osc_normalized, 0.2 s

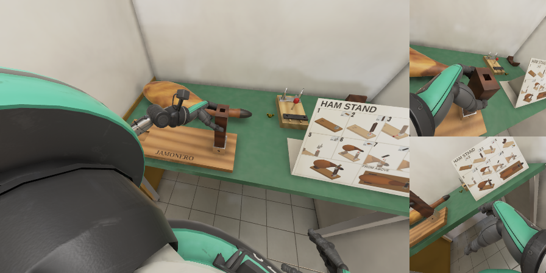R 241 -120 98, 24 86 -45, 97 -26 0, 96, tips 15 -12 123, 21 106 124, 4 106 125, -13 107 122, -28 104 102. L 422 247 196, 35 -76 -55, -91 -42 0, 54, tips 15 -12 125, 24 -81 126, 6 -81 125, -10 -43 56, -22 -42 51. Base. Head 37 49. Camera 82 48 599, 48 40 -78, 61 -79 -3

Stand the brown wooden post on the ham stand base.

[0.000, 0.000, 0.000, 0.000, 0.000, 0.000, -1.00, 0.000, 0.000, 0.000, 0.000, 0.000, 0.000, 0.000, 0.000, 0.000, 0.000, 0.000, 0.000, 0.000, 0.000, 0.000, -0.001, -0.003, -0.031, -0.005, -0.003, -0.007, 0.18, 0.000, 0.000, 0.000, 0.000, 0.000, 0.000, 0.000, 0.000, 0.000, 0.000, 0.000, 0.000, 0.000, 0.000, 0.000, 0.000, 0.000, 0.000, 0.000, 0.000]
